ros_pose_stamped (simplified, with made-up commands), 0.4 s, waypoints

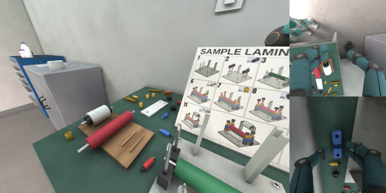R 559 -434 63, 0 1 -100, -87 49 1, 36, tips 0 -27 146, 12 26 147, -12 26 147. L 385 388 223, 0 0 -100, 71 71 0, 44, tips 0 31 145, 12 -31 147, -12 -30 146. Base. Head 0 26. Camera 200 0 266, 90 0 -44, 0 -100 0
right_pose: {position: {x: 0.5589, y: -0.4337, z: 0.0627}, orientation: {x: -0.507, y: 0.862, z: 0.004, w: 0.001}}
right_gripper: {position: 0.0357}
right_thumb: {thumb_x: 0.0000, thumb_y: -0.0269, thumb_z: 0.1455}
right_index: {index_x: 0.0115, index_y: 0.0259, index_z: 0.1465}
right_middle: {middle_x: -0.0115, middle_y: 0.0259, middle_z: 0.1465}
left_pose: {position: {x: 0.3853, y: 0.3885, z: 0.2228}, orientation: {x: 0.382, y: 0.924, z: 0.001, w: 0.001}}
left_gripper: {position: 0.0445}
left_thumb: {thumb_x: 0.0000, thumb_y: 0.0315, thumb_z: 0.1450}
left_index: {index_x: 0.0115, index_y: -0.0305, index_z: 0.1468}
left_middle: {middle_x: -0.0115, middle_y: -0.0297, middle_z: 0.1462}
base: {forward: 0.0000, left: 0.0000, turn_left: 0.000}
head: {pan: -0.001, tilt: 0.451}

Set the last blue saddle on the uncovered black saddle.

right_pose: {position: {x: 0.5590, y: -0.4343, z: 0.0438}, orientation: {x: -0.507, y: 0.862, z: 0.000, w: 0.000}}
right_gripper: {position: 0.0208}
right_thumb: {thumb_x: 0.0000, thumb_y: -0.0185, thumb_z: 0.1455}
right_index: {index_x: 0.0115, index_y: 0.0178, index_z: 0.1465}
right_middle: {middle_x: -0.0115, middle_y: 0.0178, middle_z: 0.1465}
left_pose: {position: {x: 0.3852, y: 0.3881, z: 0.2239}, orientation: {x: 0.382, y: 0.924, z: 0.002, w: 0.001}}
left_gripper: {position: 0.0446}
left_thumb: {thumb_x: 0.0000, thumb_y: 0.0318, thumb_z: 0.1451}
left_index: {index_x: 0.0115, index_y: -0.0303, index_z: 0.1461}
left_middle: {middle_x: -0.0115, middle_y: -0.0301, middle_z: 0.1462}
base: {forward: 0.0000, left: 0.0001, turn_left: 0.000}
head: {pan: -0.002, tilt: 0.451}
